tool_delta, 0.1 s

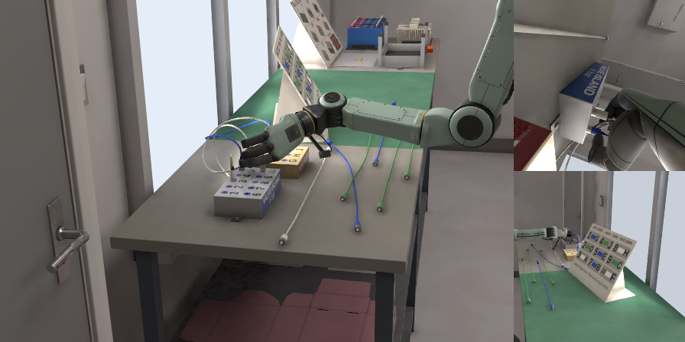R -62 599 1673, -91 37 17, -21 -7 -98, 8, tips 22 37 129, 23 76 131, 7 52 90, -13 48 80. Base. Camera 673, -1 35 94, 100 4 0

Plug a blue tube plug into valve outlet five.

R490500475501500500501i500500500m501501500r500500500 B500500500
